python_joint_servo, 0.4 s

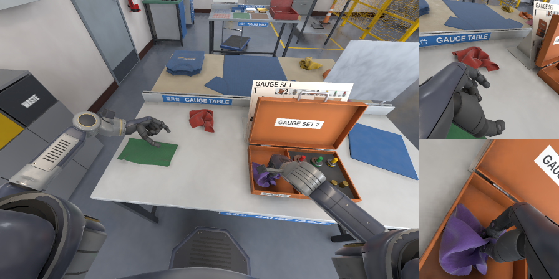R joints 84 52 -112 125 18 -73 54, 399 -225 35, 0 0 -100, 100 -9 1, 0, tips 14 36 126, 25 48 125, 7 50 126, -10 42 56, -22 42 51. L joints 82 66 -88 92 117 -59 -2, 458 228 149, -20 -74 -65, -96 26 0, 42, tips 15 -8 124, 15 -86 125, 7 -44 74, -10 -40 66, -21 -39 59. Torso joints 553. Base. Head 5 52. Camera 107 7 607, 61 5 -79, 9 -100 0
right.servo_j([1.469, 0.908, -1.952, 2.181, 0.308, -1.280, 0.941])
right.gripper.move(0.000)
right.move_thumb(0.014, 0.036, 0.126)
right.move_index(0.025, 0.048, 0.125)
right.move_middle(0.007, 0.050, 0.126)
right.move_ring(-0.010, 0.042, 0.056)
right.move_little(-0.022, 0.042, 0.051)
left.servo_j([1.433, 1.155, -1.539, 1.608, 2.048, -1.035, -0.041])
left.gripper.move(0.042)
left.move_thumb(0.015, -0.008, 0.124)
left.move_index(0.015, -0.086, 0.125)
left.move_middle(0.007, -0.044, 0.074)
left.move_ring(-0.010, -0.040, 0.066)
left.move_little(-0.021, -0.039, 0.059)
torso.move(0.553)
base.move(0.000, 0.000, 0.000)
head.move(0.088, 0.908)

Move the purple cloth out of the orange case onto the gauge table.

right.servo_j([1.445, 0.924, -1.897, 2.209, 0.355, -1.321, 0.927])
right.move_thumb(0.020, 0.078, 0.104)
right.move_index(0.017, 0.031, 0.117)
right.move_middle(0.004, 0.031, 0.115)
right.move_ring(-0.010, 0.043, 0.056)
